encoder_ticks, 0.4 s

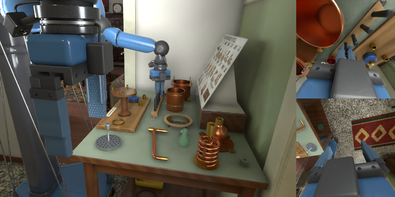R joints 39 27 80 0 -108 -39, 478 -541 1042, 0 0 -100, 0 -100 0, 94. L joints -5 12 68 0 -81 -55, 499 180 850, 0 0 -100, -87 -49 0, 11. Torso joints 845. Base. Camera 613 -764 1176, -17 92 -35, 98 19 2
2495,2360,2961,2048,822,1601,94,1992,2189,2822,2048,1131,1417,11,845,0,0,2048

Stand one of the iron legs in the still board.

2496,2360,2963,2048,821,1600,94,1999,2144,2988,2048,1011,1410,7,845,0,0,2048
